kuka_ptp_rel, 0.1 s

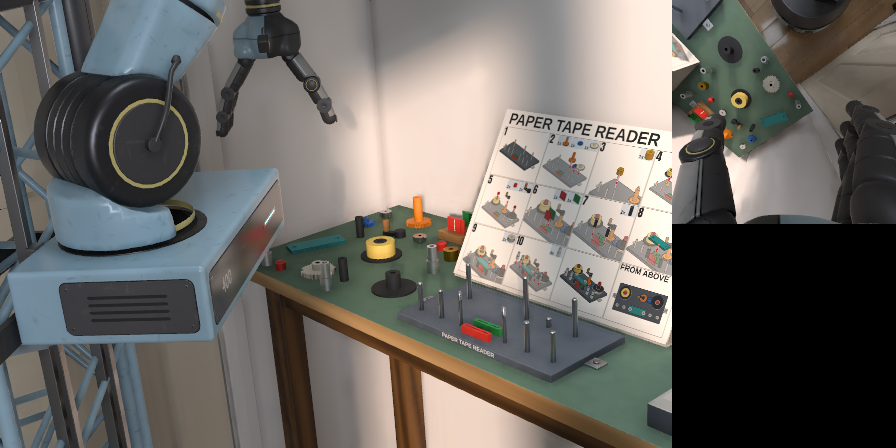R joints -50 36 51 105 -34 56 -70, 83 635 293, 0 0 -100, -99 -12 0, 152, tips 0 -92 176, 30 90 178, 0 90 178, -30 90 178. Torso joints 576. Base. Camera 453 -919 621, -17 93 -32, 98 15 -9

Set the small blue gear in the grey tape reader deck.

PTP_REL {A1 0.22, A2 -0.07, A3 -0.07, A4 0.13, A5 0.15, A6 -0.15, A7 0.21}
SET_base({forward 0.3, left 0.0, turn_left 0.17})
